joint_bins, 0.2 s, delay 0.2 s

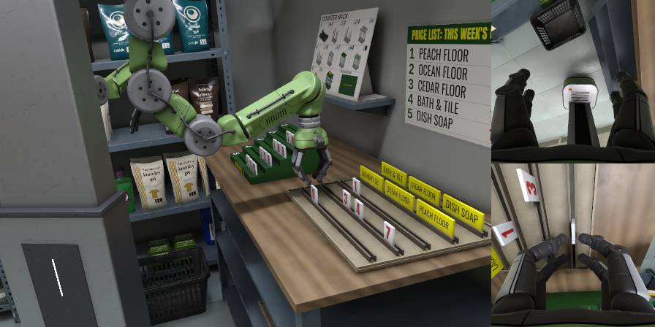R joints 64 -9 38 83 121 146 -56, 250 -542 89, 0 0 -100, -40 92 0, 17, tips 19 -16 146, 18 17 147, -18 16 147, -18 -16 147. L joints -10 36 23 47 51 -135 150, 638 102 166, 0 0 -100, 0 -100 0, 126, tips 18 74 147, 18 -74 147, -18 -74 147, -18 74 147. Torso joints 791. Base. Camera -852 -596 503, 93 20 -31, 18 -98 -9

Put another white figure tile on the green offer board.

128 130 121 128 135 119 135 15 128 132 128 128 125 128 128 125 128 128 131 128 128 128 128 128 128 128 128 255 128 128 128 128 128 128 128 128 128 128 128 128 128 128 128 128
